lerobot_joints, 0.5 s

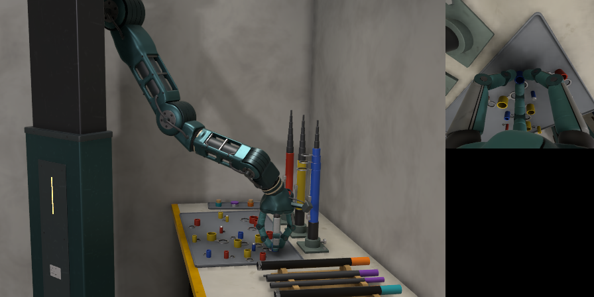R joints 81 26 48 39 -56 109, 213 -452 25, 0 0 -100, -90 45 0, 15, tips 0 -16 152, 13 8 152, -14 8 152. Torso joints 734. Base. Camera -1062 -1232 548, 79 59 -17, 61 -80 1
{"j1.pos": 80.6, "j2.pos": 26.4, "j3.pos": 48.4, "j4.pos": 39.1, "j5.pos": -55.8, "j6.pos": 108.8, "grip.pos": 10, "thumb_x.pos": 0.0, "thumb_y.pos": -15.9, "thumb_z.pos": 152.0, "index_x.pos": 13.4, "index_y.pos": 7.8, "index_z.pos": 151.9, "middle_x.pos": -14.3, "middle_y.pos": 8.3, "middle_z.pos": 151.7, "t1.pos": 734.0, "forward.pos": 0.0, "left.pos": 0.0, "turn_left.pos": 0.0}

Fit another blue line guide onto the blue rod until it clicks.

{"j1.pos": 82.7, "j2.pos": 18.8, "j3.pos": 77.4, "j4.pos": 39.9, "j5.pos": -74.3, "j6.pos": 113.9, "grip.pos": 0, "thumb_x.pos": 0.0, "thumb_y.pos": -8.1, "thumb_z.pos": 148.1, "index_x.pos": 2.8, "index_y.pos": 1.9, "index_z.pos": 146.2, "middle_x.pos": -4.5, "middle_y.pos": 2.8, "middle_z.pos": 147.1, "t1.pos": 734.0, "forward.pos": 0.0, "left.pos": 0.0, "turn_left.pos": 0.0}
